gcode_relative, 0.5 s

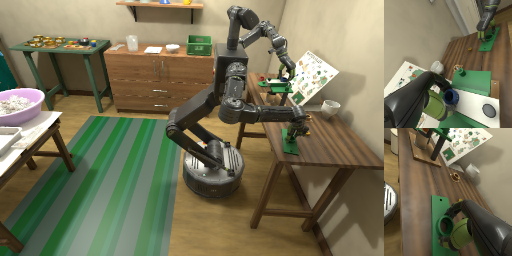R 328 -401 823, 0 1 -100, 71 71 0, 45, tips 15 15 124, 24 75 126, 6 75 125, -10 43 56, -22 42 51. L 374 5 975, 3 0 -100, -70 72 -2, 30, tips 16 -23 124, 24 -70 125, 6 -67 124, -10 -43 56, -22 -42 51. Base. Camera -157 -1244 1476, -2 80 -60, 100 5 3

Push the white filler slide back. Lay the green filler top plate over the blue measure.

T1 G91 G1 X0.4 Y0.1 Z-0.1 A0.0 B0.0 C0.0 S30.0
T2 G91 G1 X-0.2 Y0.1 Z13.3 A0.0 B0.0 C0.0 S14.8
